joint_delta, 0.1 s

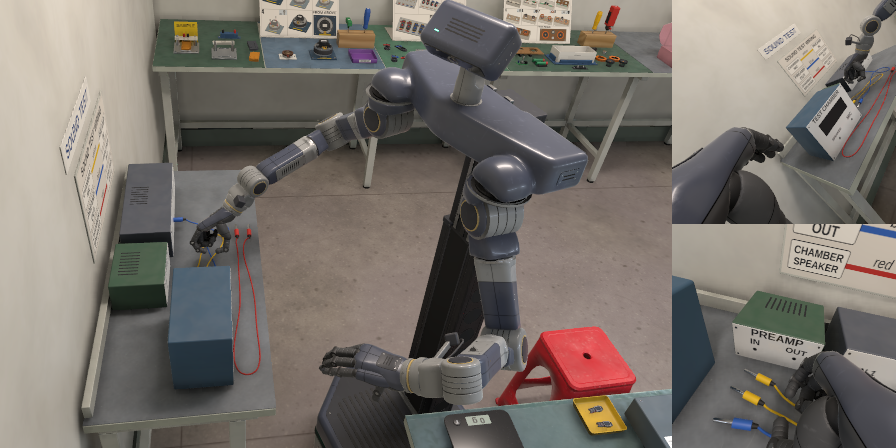R joints 82 52 -104 84 47 -33 48, 522 -319 78, 15 42 -90, 92 -39 -3, 12, tips 17 28 107, 17 66 107, 6 43 74, -10 40 66, -21 39 59. L joints 85 32 -49 97 88 -94 -62, 421 311 256, 27 -34 -90, -56 71 -44, 96, tips 15 12 123, 21 -106 124, 4 -106 125, -13 -107 122, -28 -104 102. Torso joints 683. Base. Camera 839 897 1198, -39 -68 -62, -89 44 9

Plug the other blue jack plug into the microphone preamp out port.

R473528464479592551402501t500499500i500500500m500500500r500500500l500500500 B500500500
